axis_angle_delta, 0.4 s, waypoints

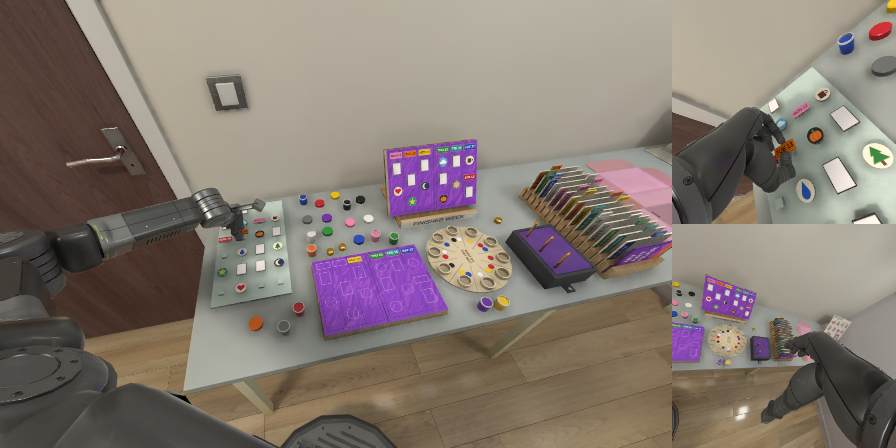R 365 -318 583, 0 0 -100, 100 0 0, 96, tips 15 -12 123, 21 106 124, 4 106 125, -13 107 122, -28 104 102. L 483 486 35, -2 -1 -100, -85 -53 2, 5, tips 18 -32 106, 18 -60 108, 6 -44 68, -10 -41 60, -22 -40 55. Base. Head 20 46. Camera 74 29 644, 64 24 -73, 35 -94 -1

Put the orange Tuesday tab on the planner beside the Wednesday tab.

right position: 0.0 -0.1 0.0; rotation: 1.00 -0.02 -0.01 0.1
left position: 0.3 -14.9 1.0; gripper: 0.2; thumb: 0.0 0.0 0.0; index: 0.0 0.3 -0.1; middle: 0.0 0.0 0.0; ring: 0.0 0.0 0.0; little: 0.0 0.0 0.0
base: 0.0 0.0 0.0
